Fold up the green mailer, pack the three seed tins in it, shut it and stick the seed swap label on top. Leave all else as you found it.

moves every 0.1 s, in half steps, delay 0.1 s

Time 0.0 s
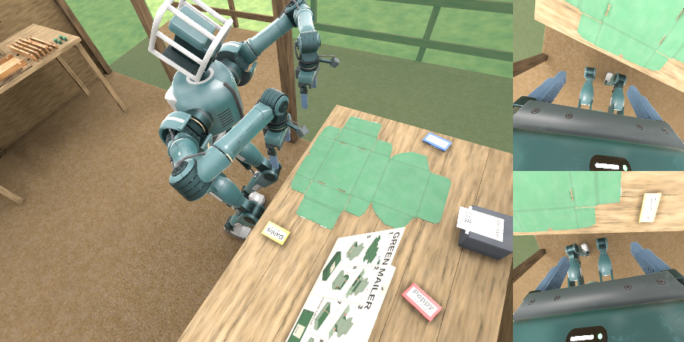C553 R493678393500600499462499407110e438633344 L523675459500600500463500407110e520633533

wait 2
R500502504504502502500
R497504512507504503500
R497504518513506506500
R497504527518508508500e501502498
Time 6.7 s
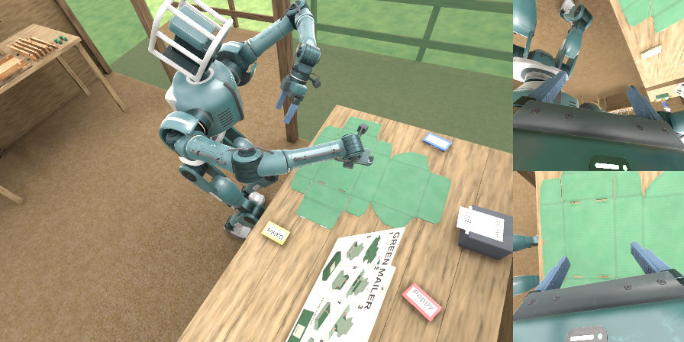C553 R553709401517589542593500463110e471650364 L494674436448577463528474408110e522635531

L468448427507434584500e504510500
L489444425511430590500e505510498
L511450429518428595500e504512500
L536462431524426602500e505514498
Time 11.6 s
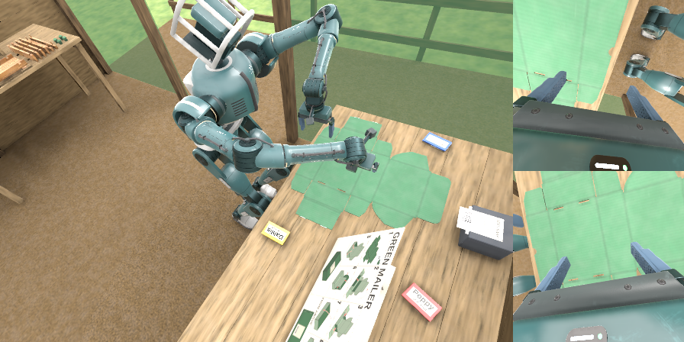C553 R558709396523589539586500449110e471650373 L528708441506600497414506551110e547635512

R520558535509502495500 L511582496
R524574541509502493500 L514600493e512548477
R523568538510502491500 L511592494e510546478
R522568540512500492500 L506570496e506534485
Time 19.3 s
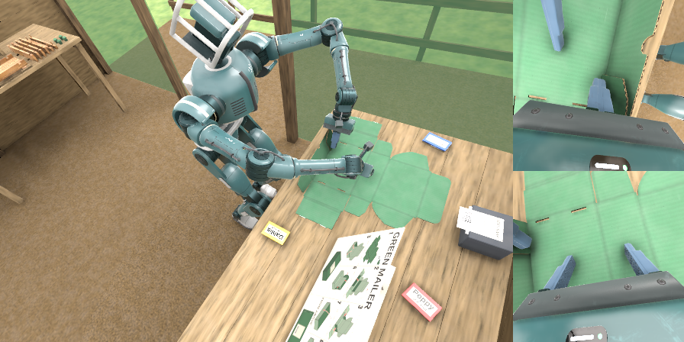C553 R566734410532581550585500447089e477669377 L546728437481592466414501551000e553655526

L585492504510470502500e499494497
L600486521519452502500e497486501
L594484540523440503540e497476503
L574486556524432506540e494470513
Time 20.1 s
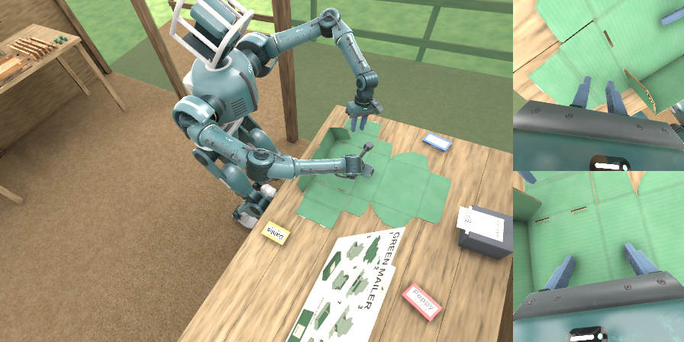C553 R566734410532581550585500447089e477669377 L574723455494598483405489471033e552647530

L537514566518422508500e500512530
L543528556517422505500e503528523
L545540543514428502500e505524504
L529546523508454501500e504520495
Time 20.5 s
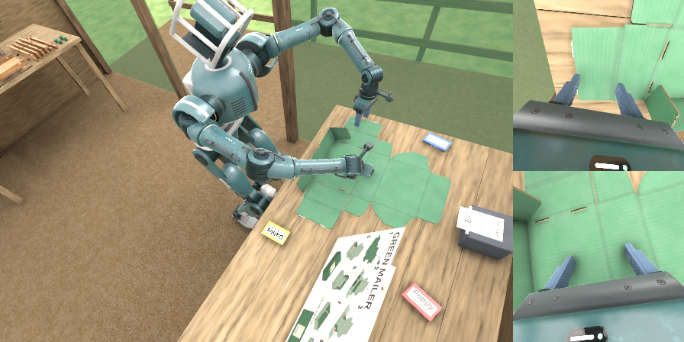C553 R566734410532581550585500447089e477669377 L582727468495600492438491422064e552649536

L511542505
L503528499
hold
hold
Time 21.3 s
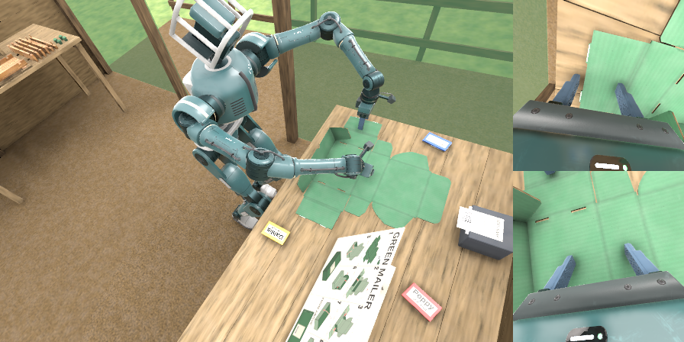C553 R566734410531581550585500447089e477669378 L584733469497600494449494414065e552652534

L500502480
L501494487497502501500
L501486487
L500478485
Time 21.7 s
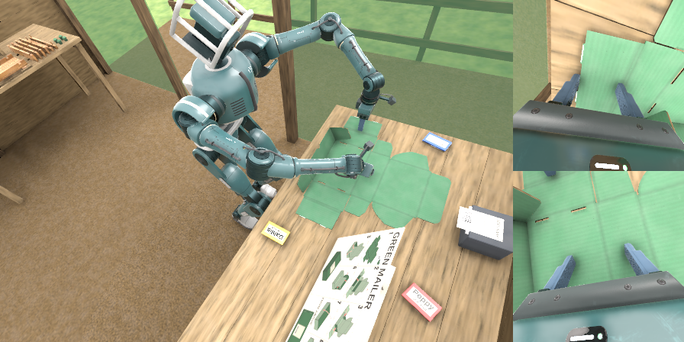C553 R566734410531581550585500447089e477669378 L583732468497600495449494414065e552652532

L499470482495502502500
L497466477492502503500
L493462471489502504500
L489458465487502505500e497484501
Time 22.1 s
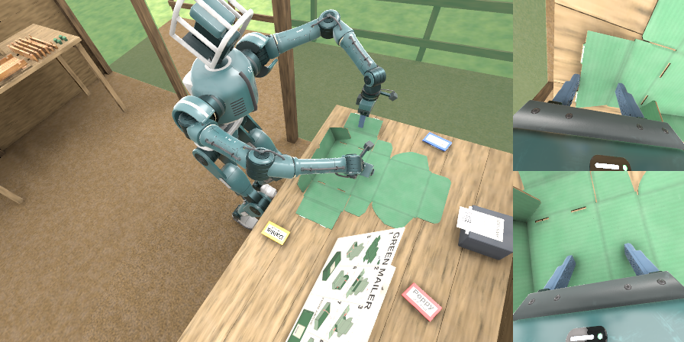C553 R566734410531581549585500447089e477669378 L583725466496600494450492414066e552650533

L482460455486502507500e497484497
L477464448485504509500e498486488
L478472451488502508500
L482478451
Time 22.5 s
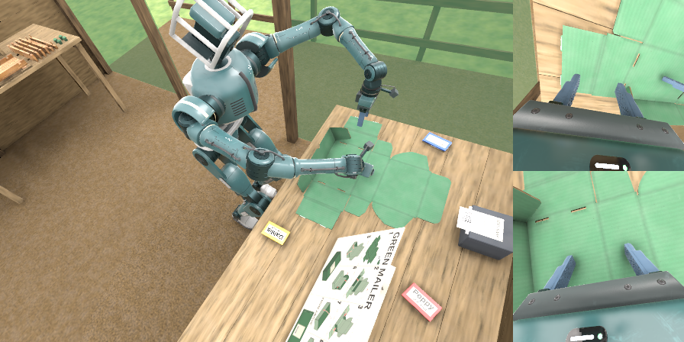C553 R566734410531581550585500447089e477669378 L578716458491598485449483416064e551647532

L521484472502500501500
L565490491508500497500
L581510485508500497500
L576530465506500496500
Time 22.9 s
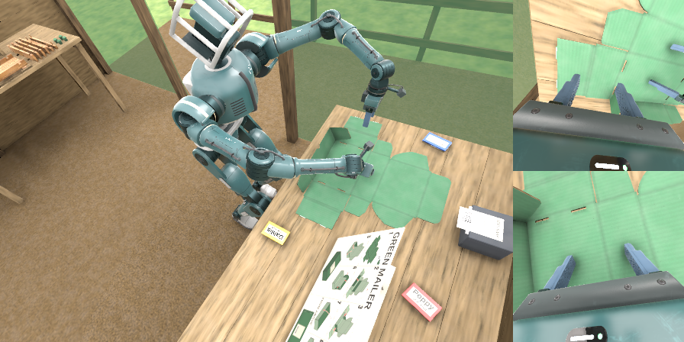C553 R566734410531581550585500447089e477669378 L584712453492599487449484415064e552647525

L566544454502500494500
L558550451502500490500
L539562449499500482500e490530441
L520570448496500474500e494518469
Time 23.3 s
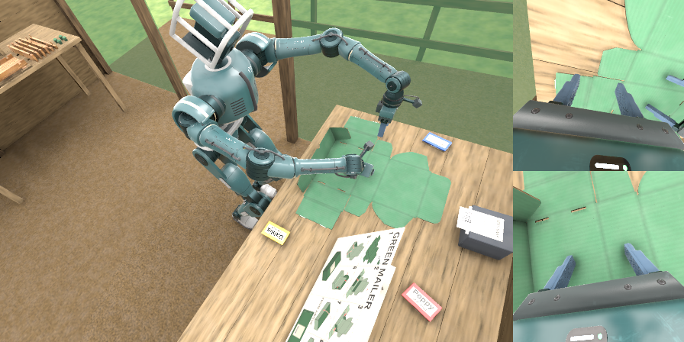C553 R566734410531581550585500447089e477669378 L597721443498599489449489415064e551655508

L509566465495500481500e497516486
L501554478e498520488
L497532486
L495514482
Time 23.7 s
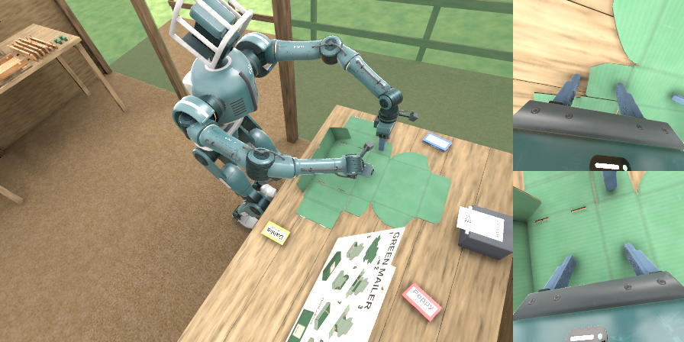C553 R566734410531581550585500447089e477669378 L598732437508599486448493415064e550660502

L490510478
L490508478
L494502484
L500496491
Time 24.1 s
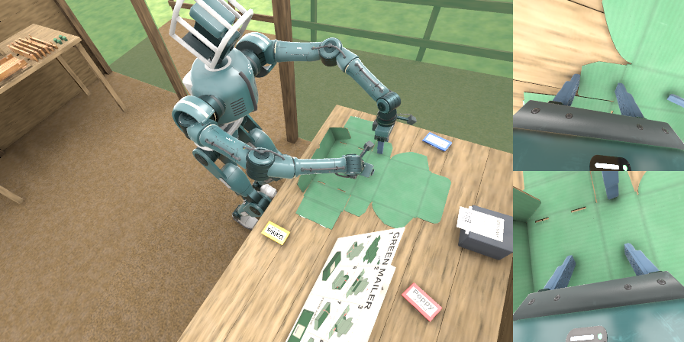C553 R566734410531581550585500447089e477669378 L596732434509599487448494415065e549660500

L498486490
L498478488
L496472485497502503500
L493468480493502506500
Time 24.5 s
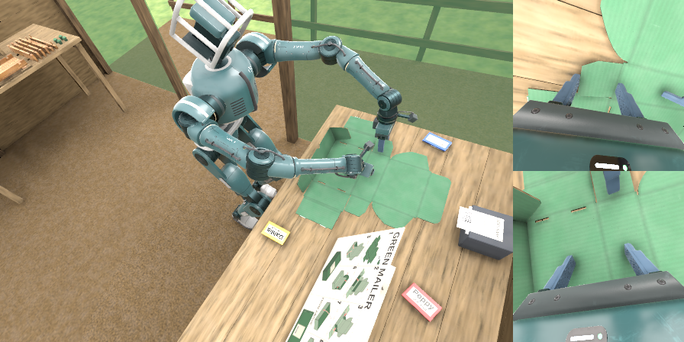C553 R566734410531581549585500447089e477669378 L596728433509599487448493415065e549659500

L488464473489502506500
L483462464486502507481
R500540504 L479464454482504512500
R498540504 L474472445476504516460
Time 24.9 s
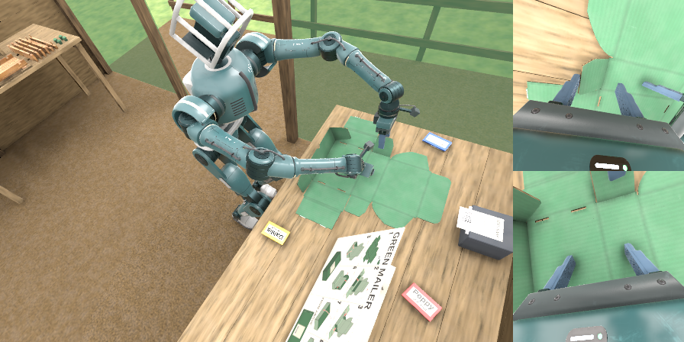C553 R566734410531581549585500447089e477669378 L593718429505598481448486416060e549655501

R497540501 L470504439473506517462e500512496
L471536442473506517470
L478562451478504515500
L485578463484502511500
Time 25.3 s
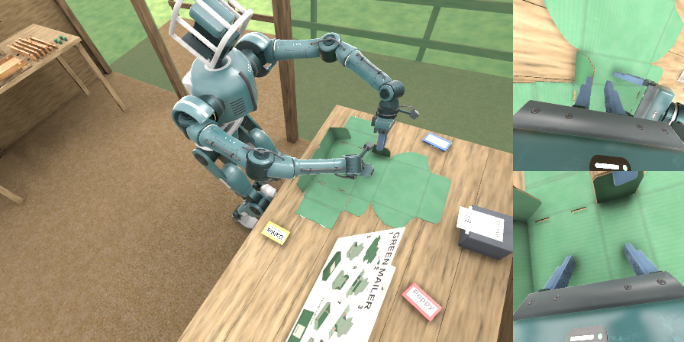C553 R566734410532581550585500447089e477670378 L586716418494593464448466422018e549656500

R496540498 L487562468489502506500
L492558479494502504500
L498542490497500503500
hold
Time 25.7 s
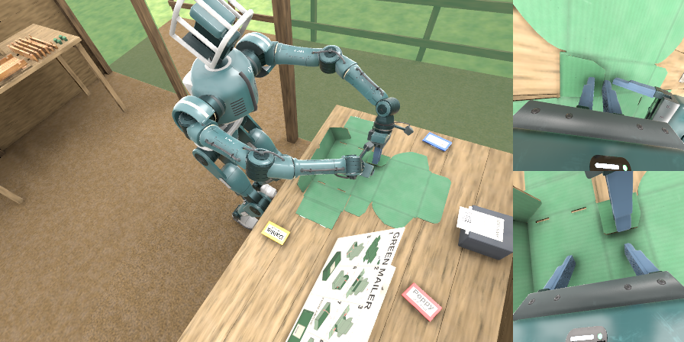C553 R566734410532580550585500447089e477670378 L583729412489590458448458425016e548666497

hold
R498514499 L502470505505518489529
R497488497494498504460 L499432513510538478540
R477458482490498502460e482448477 L491424520508552475540e502438512
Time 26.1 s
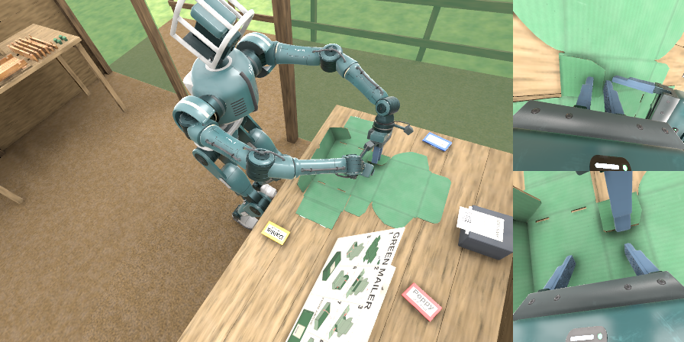C553 R566734410530581550585500447089e477669377 L583724413491591460440463429025e549665498

R453434467487500501460 L479440528508562477540
R435436463482500501460 L470462533510568478540
R427446473481500503460 L466478533511572481533
R419454480483500504460 L459494524507574483500
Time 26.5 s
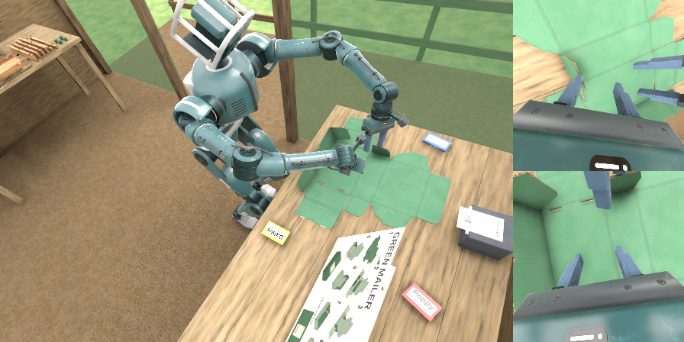C553 R555721404530586540585495448054e469656370 L578713419492595471408481465061e549654502

R412462486484500502460e431432468 L452506514505576485500e501492507
R407466488484500502460e426432475 L448516504505576485500e499494497
R405468492483500499500e424438480 L446522499504574486500e499502493
R406480496485502495500e423454482 L445532496503568488500e498508488
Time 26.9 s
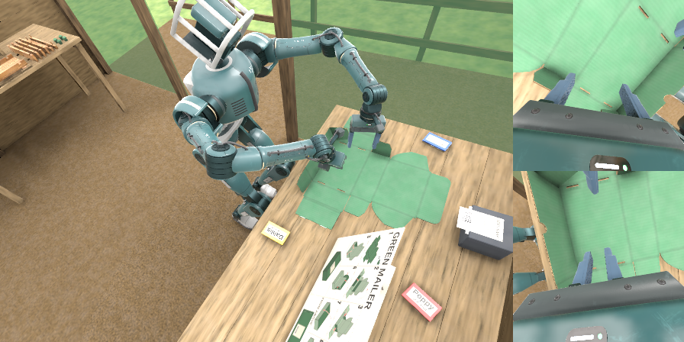C553 R536713401530591530585489448018e454641363 L568715422490598480402494519081e550652504

R405494503483502493500e419476476 L445540491502558490500
R405502509483500488500e417502471 L447556481501534494500
R407508508484500487500e417516471 L455572474501512498500
R412516497486500483500e409538469 L471576481
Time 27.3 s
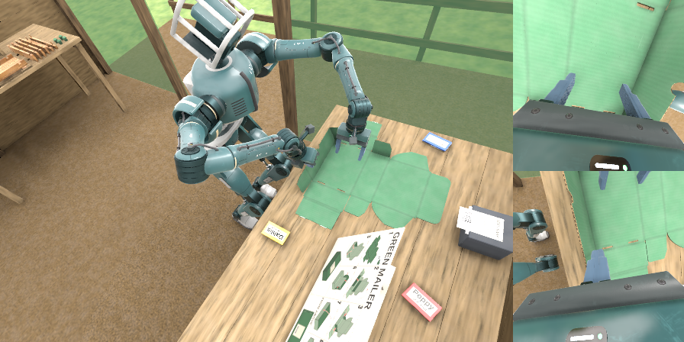C553 R516711402537591518583476449000e436636358 L556725419491598485414500551081e549655501

R418524484489500480500e396564468 L489562491
R425534467492498477500e378588474 L496536498
R438538456495496476500e371594490
R464528467e415562500 L496528500
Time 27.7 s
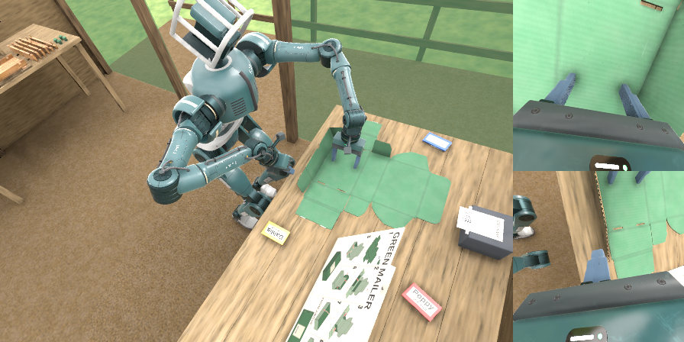C553 R498716398552585512578459452000e414648351 L554732417492598484414501551080e548660497

R490512489500498496500
hold
hold
hold
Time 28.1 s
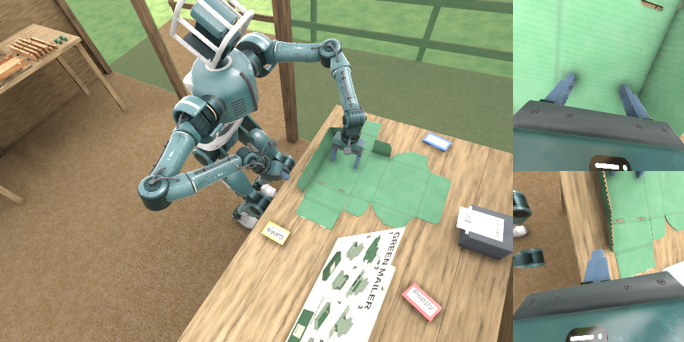C553 R495719396555582513577456453000e402657351 L554732417492599485414501551080e548660497

hold
R504502495
hold
R503502497
R503502497
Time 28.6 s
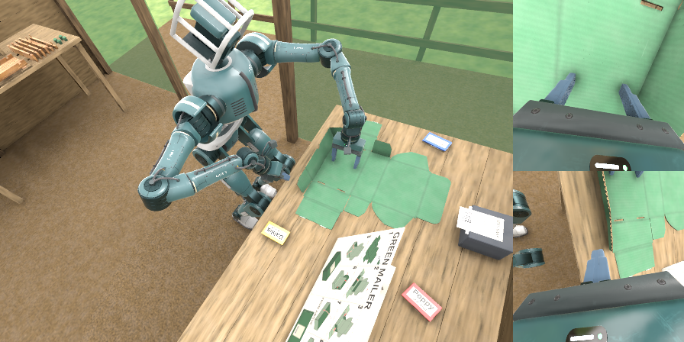C553 R495719395555582512577456453000e402657351 L554732417492599485414501551080e548660497

hold
R503502499
R512514503
R529538508
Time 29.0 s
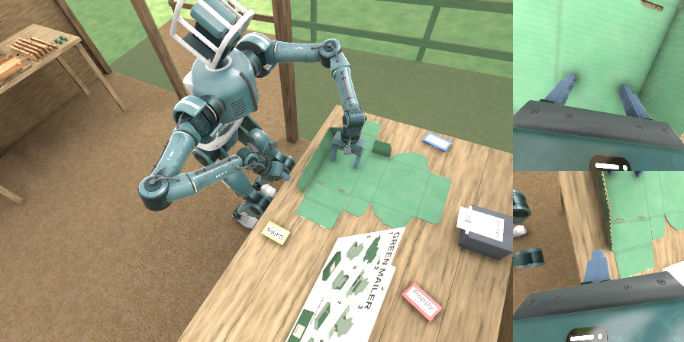C553 R496719395555582512576456453000e402657351 L554732417492599485414501551080e548660497

R540554513
R542560514500502500500
R545546498503502503500
R547520466505500509500
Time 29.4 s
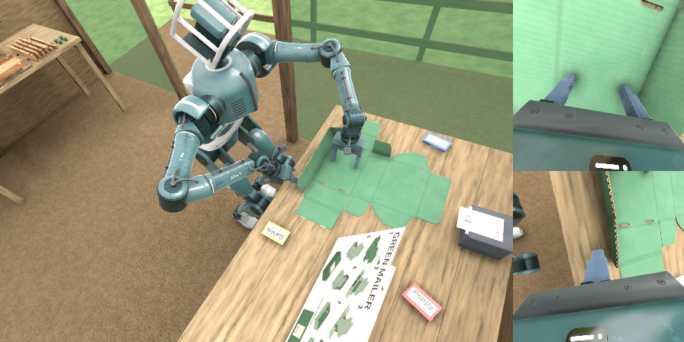C553 R504730398555583512577456453000e415658350 L554732417492599485414501551080e548660497

R553502449508500517500
R560496456514500523500e561468509
R569494476519500528500e583478514
R571492496519500528500e588492518
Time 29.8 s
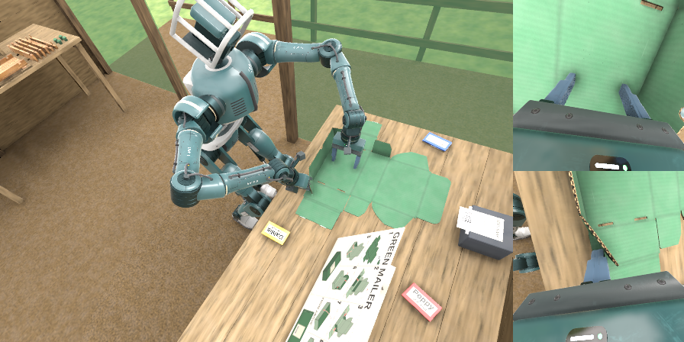C553 R515731389543588519582471450000e427654351 L554732417492599485414501551080e548660497

R569492517519500528500e592502524
R565490537517502527500e591504531
R552492555515502522500e582502533
R536498568510500513500
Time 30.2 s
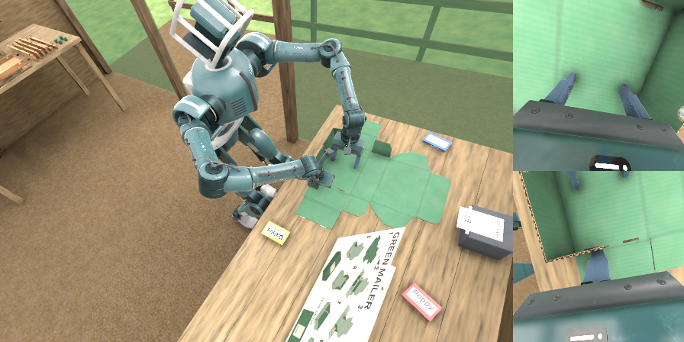C553 R529728394524592530585495447000e446653356 L554732417492599485414501551080e548659497

R515506572
R492516573
R485518555
R492512525502500501500
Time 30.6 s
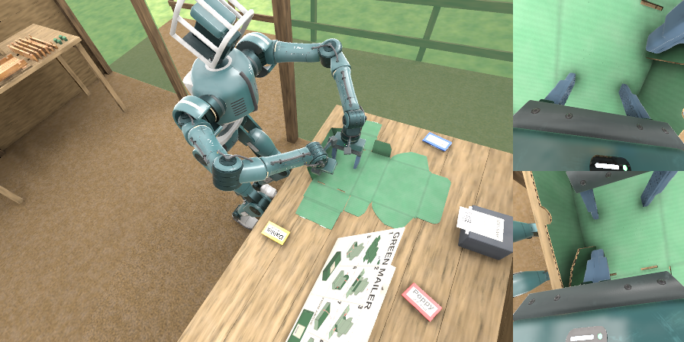C553 R531730410521592533585499448000e456653361 L554732417492599485414501551080e548660497

R510502482501508503500
R530492441497522507500e503492503
R534486410494538513500e502480505
R519482399494554519500e497474503
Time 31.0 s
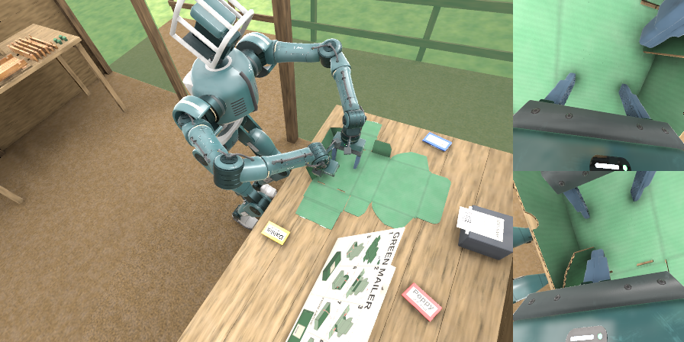C553 R534729403521593529579501438000e457652361 L554732417492599485414501551080e548660497

R495486402496566524540e487472499
R474490415498572525540e480470496
R460496426498574525540e474480491
R452498434500574524540e465490485
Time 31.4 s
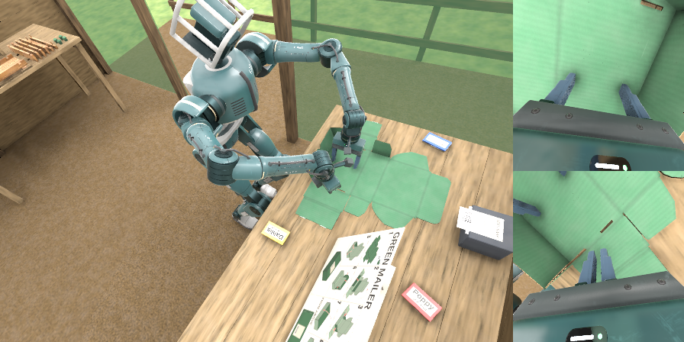C553 R531725384517597517538509408014e454646361 L554732417492599485414501551080e548659497

R450504435500576524540e466500483
R454508434501576522537e472510484
R464520437500578520500e478516486
R478534436499578517500e490528489
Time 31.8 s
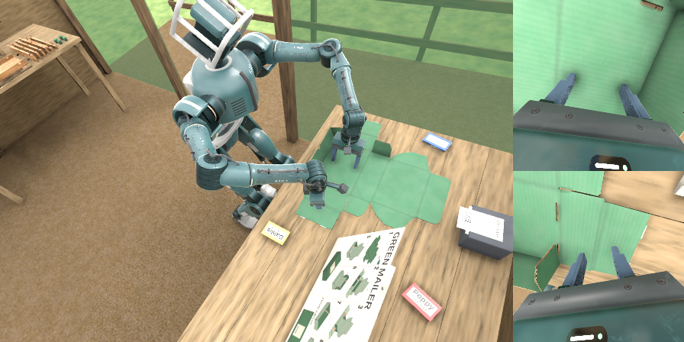C553 R520726370508599510481511403050e447646358 L554732417492599485414501551080e548659497

R489544450497560512500
R498548475498530506500
R502536494
R503518499
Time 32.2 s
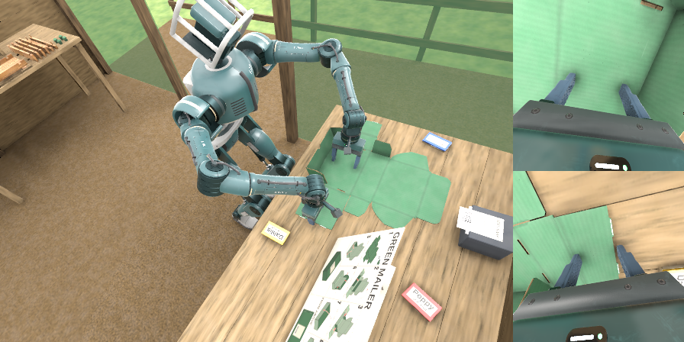C553 R518735362504600506447507416064e446651356 L554732417492599485414501551080e548659497

R503510499
hold
hold
R508508508503498499500 L496530500
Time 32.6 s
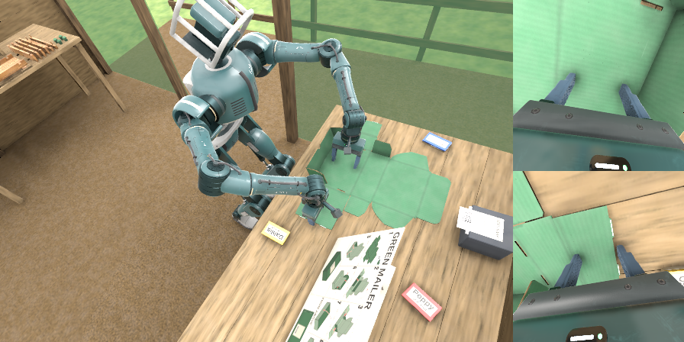C553 R518735362504600505447506416064e447652356 L554732417492599485414501551080e548660497

R512506514 L496532500
R511500516
R509494510
R509484510
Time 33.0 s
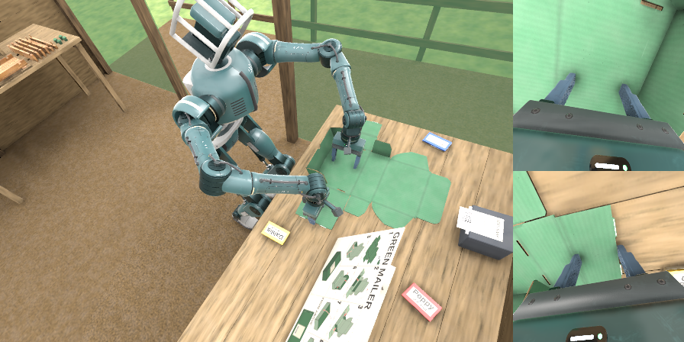C553 R518735363503600505447506415065e448652357 L554732417492599485414501551080e548660497

R509476510
R511470516505498498500
R514466519506498496500
R518462525509498493500
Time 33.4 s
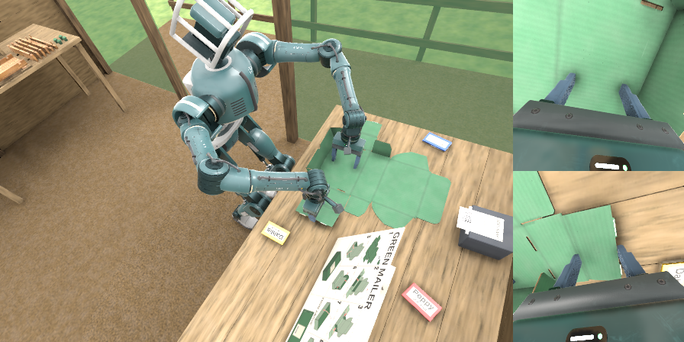C553 R519729364503600505447506415066e447650357 L554732417492599485414501551080e548660497

R521460531512498492500e495484502
R526458542514498493500
R531462550515498491500
R534474556514498493500
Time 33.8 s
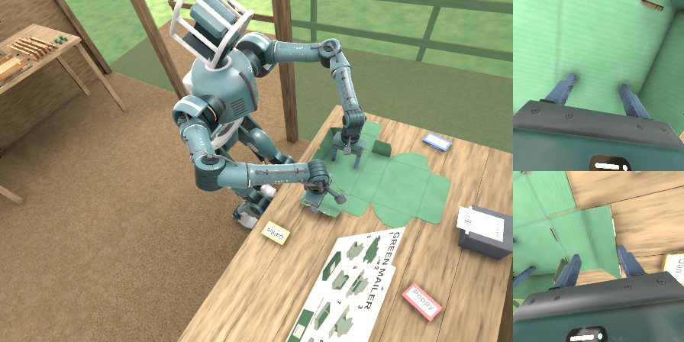C553 R522719369508599511448513416065e446646357 L554732417492599485414501551080e548660497

R537486551511498494500
R537492505504500500500
R540496452497500503500e534502517 L496532500
R554510441494500504500e552514525
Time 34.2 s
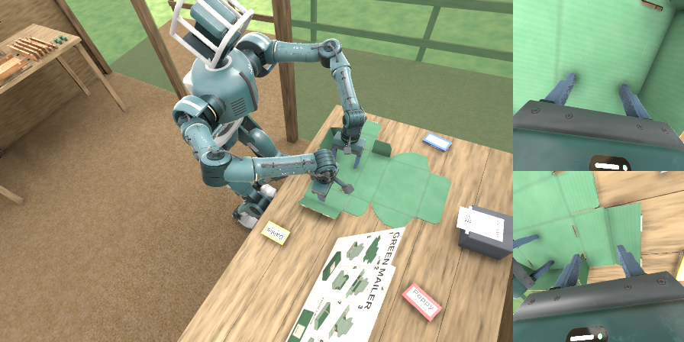C553 R529715373509599514448517416064e451646360 L554732417492598485414501551080e548660497

R566526452e566528533
R570540463496498500500
R570548474491500496500
R564560493483500488500
